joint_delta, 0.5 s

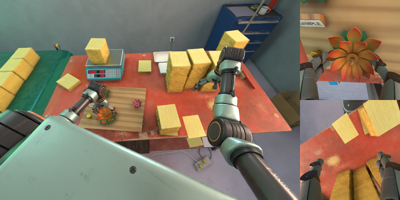R joints 48 -14 62 -10 -110 -83, 627 -119 1063, 0 0 -100, 0 100 0, 126, tips 0 -75 146, 12 74 147, -12 74 147. L joints -6 37 89 34 -91 107, 355 472 857, -14 7 -99, 29 -95 -10, 103, tips 0 62 146, 12 -59 147, -12 -59 147. Torso joints 859. Base. Camera 119 29 1607, 50 21 -84, 38 -92 0

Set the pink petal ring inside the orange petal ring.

R501501497502501500500 L535508591509395555499t500499500i500499500m500500500 B500500500
